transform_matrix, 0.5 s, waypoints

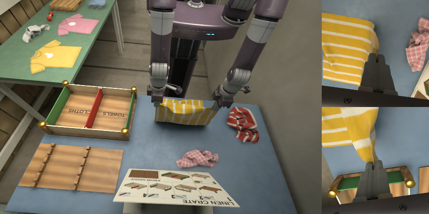R 460 -164 1047, -1 0 -100, 100 0 -1, 3. L 457 127 1048, -1 0 -100, 100 0 -1, 2. Base. Camera 877 -158 1644, -56 2 -83, -6 100 6
right matrix: -0.003 1.000 -0.014 0.460 1.000 0.003 0.003 -0.164 0.003 -0.014 -1.000 1.047; gripper: 0.003
left matrix: 0.002 1.000 -0.010 0.457 1.000 -0.002 -0.004 0.127 -0.004 -0.010 -1.000 1.048; gripper: 0.002
base: 0.000 0.000 0.000

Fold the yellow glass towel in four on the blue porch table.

right matrix: -0.004 1.000 -0.009 0.497 1.000 0.004 0.003 -0.163 0.003 -0.009 -1.000 1.012; gripper: 0.006
left matrix: 0.004 1.000 -0.005 0.495 1.000 -0.004 -0.004 0.127 -0.004 -0.005 -1.000 1.013; gripper: 0.000
